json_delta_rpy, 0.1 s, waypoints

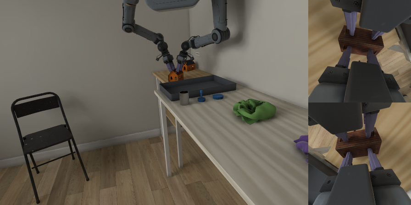R 371 10 98, 13 33 -93, 93 -36 0, 50. L 395 68 99, -13 -33 -93, -93 36 0, 50. Base. Camera -1348 -54 442, 93 17 -34, 14 -98 -10

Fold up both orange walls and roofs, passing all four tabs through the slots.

{"right": {"position": {"x": -0.2, "y": 1.6, "z": -2.2}}, "left": {"position": {"x": -0.5, "y": -0.9, "z": -2.1}, "rotation": {"roll": 0.1, "pitch": 0.0, "yaw": 0.0}}}
